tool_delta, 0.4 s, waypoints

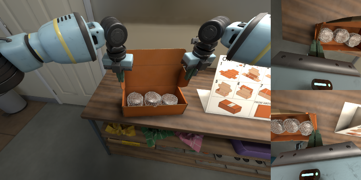R 249 306 408, -2 99 12, 98 -1 21, 2. L -65 305 391, 1 99 13, 99 0 -11, 2. Base. Camera 1318, 0 69 72, 100 0 0

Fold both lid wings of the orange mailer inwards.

R488484510495515527498 L488516509504515474499 B500500500
